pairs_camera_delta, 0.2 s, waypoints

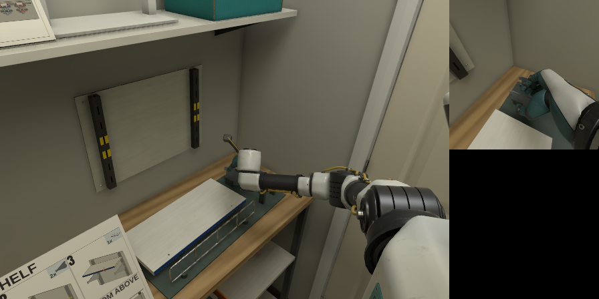R 32 63 1216, -49 46 74, 56 -48 67, 33, tips 15 23 124, 21 71 125, 4 72 126, -12 72 122, -27 74 109. Base. Camera 830, 4 -85 -53

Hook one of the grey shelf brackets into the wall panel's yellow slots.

position x=+26 y=+9 z=+20 rotation rx=+3.9 ry=+2.2 rz=+2.6 thumb thumb_x=+0 thumb_y=+0 thumb_z=+0 index index_x=+0 index_y=+0 index_z=+0 middle middle_x=+0 middle_y=-1 middle_z=-1 ring ring_x=+0 ring_y=+0 ring_z=+0 little little_x=+0 little_y=+0 little_z=+0 | base forward=+0 left=+0 turn_left=+0.0
